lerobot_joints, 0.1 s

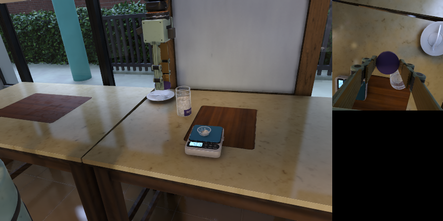R joints 9 41 106 1 34 -102, 766 -116 171, -2 1 -100, 100 3 -2, 65. Torso joints 150. Camera -73 -473 476, 83 35 -43, 35 -93 -9
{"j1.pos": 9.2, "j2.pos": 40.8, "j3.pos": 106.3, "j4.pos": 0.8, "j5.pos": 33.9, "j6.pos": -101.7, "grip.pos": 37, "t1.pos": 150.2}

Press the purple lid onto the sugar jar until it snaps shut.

{"j1.pos": 10.4, "j2.pos": 42.4, "j3.pos": 102.1, "j4.pos": 0.0, "j5.pos": 35.6, "j6.pos": -102.2, "grip.pos": 31, "t1.pos": 150.2}
